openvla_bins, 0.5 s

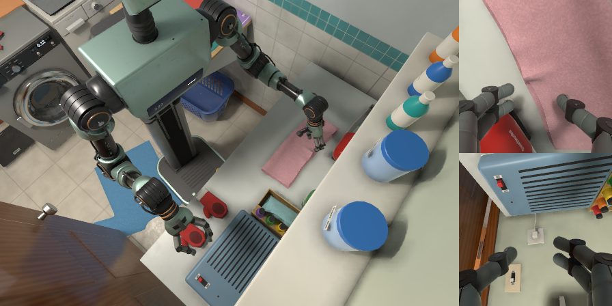R -94 290 841, 53 75 40, 72 -64 25, 45, tips 0 -32 145, 12 31 146, -12 30 146. L 385 -48 1202, 22 54 81, -33 -74 58, 53, tips 0 35 145, 12 -35 147, -12 -35 146. Base. Camera 2033, 0 -37 -93

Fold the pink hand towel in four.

128 128 128 128 128 128 92 128 128 128 128 128 128 128 128 128 91 154 120 155 145 188 96 128 124 128 128 131 128 128 131 128 128 128 128
